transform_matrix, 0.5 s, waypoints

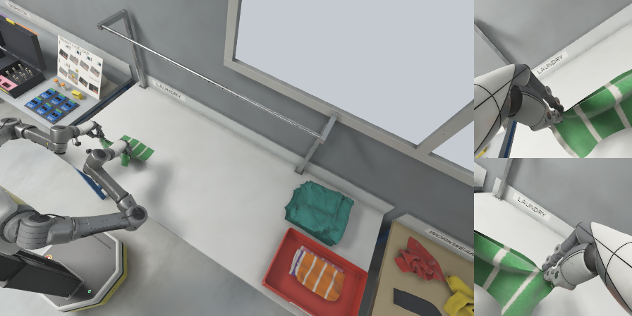R 622 -82 188, 30 9 -95, 95 0 30, 0, tips 17 42 135, 26 54 136, 2 53 134, -11 50 131. L 621 105 189, 30 -8 -95, -95 -1 -30, 0, tips 17 -41 135, 26 -55 136, 2 -54 135, -11 -49 131. Base. Camera 185 -933 1461, 50 20 -84, 51 -85 11
right matrix: -0.031 0.953 0.303 0.622 0.996 0.005 0.086 -0.082 0.080 0.304 -0.949 0.188; gripper: 0.000; thumb: 0.017 0.042 0.135; index: 0.026 0.054 0.136; middle: 0.002 0.053 0.134; ring: -0.011 0.050 0.131
left matrix: -0.016 -0.954 0.299 0.621 -0.997 -0.007 -0.076 0.105 0.075 -0.299 -0.951 0.189; gripper: 0.000; thumb: 0.017 -0.041 0.135; index: 0.026 -0.055 0.136; middle: 0.002 -0.054 0.135; ring: -0.011 -0.049 0.131
base: 0.000 0.000 0.000

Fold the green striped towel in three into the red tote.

right matrix: -0.058 0.850 0.523 0.654 0.995 0.003 0.105 -0.081 0.087 0.526 -0.846 0.283; thumb: 0.023 0.085 0.110; index: 0.017 0.028 0.121; middle: 0.006 0.042 0.128; ring: -0.011 0.052 0.132
left matrix: -0.050 -0.853 0.519 0.654 -0.995 -0.004 -0.102 0.105 0.089 -0.521 -0.849 0.284; thumb: 0.023 -0.086 0.110; index: 0.018 -0.028 0.122; middle: 0.006 -0.042 0.128; ring: -0.011 -0.051 0.131
base: -0.001 0.000 0.000
